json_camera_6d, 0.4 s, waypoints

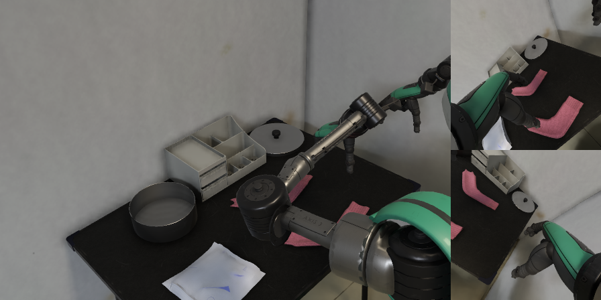R 500 -78 1356, 7 83 55, -76 -32 57, 90, tips 15 -7 124, 24 96 126, 6 100 125, -10 40 66, -21 39 59. L 283 20 1206, 7 82 57, 49 47 -73, 90, tips 15 7 124, 24 -96 126, 6 -100 125, -10 -40 66, -21 -39 59. Base. Camera 1679, -7 -82 -57
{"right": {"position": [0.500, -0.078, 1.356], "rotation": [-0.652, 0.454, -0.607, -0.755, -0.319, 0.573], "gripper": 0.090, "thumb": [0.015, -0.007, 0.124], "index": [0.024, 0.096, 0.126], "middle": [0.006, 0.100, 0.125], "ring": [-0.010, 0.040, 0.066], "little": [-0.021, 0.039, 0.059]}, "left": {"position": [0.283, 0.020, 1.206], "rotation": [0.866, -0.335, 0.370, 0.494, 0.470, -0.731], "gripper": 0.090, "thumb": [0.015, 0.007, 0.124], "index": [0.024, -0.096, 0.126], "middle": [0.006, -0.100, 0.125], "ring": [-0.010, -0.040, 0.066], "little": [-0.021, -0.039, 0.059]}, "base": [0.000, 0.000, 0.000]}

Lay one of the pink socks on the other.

{"right": {"position": [0.419, -0.048, 1.381], "rotation": [-0.652, 0.457, -0.606, -0.755, -0.320, 0.572], "gripper": 0.053, "thumb": [0.015, 0.014, 0.124], "index": [0.024, 0.078, 0.125], "middle": [0.006, 0.081, 0.125], "ring": [-0.010, 0.041, 0.066], "little": [-0.022, 0.038, 0.060]}, "left": {"position": [0.218, 0.035, 1.253], "rotation": [0.920, -0.277, 0.277, 0.385, 0.512, -0.768], "gripper": 0.054, "thumb": [0.015, -0.013, 0.124], "index": [0.024, -0.078, 0.125], "middle": [0.006, -0.081, 0.125], "ring": [-0.010, -0.040, 0.066], "little": [-0.022, -0.038, 0.060]}, "base": [0.000, 0.000, 0.000]}
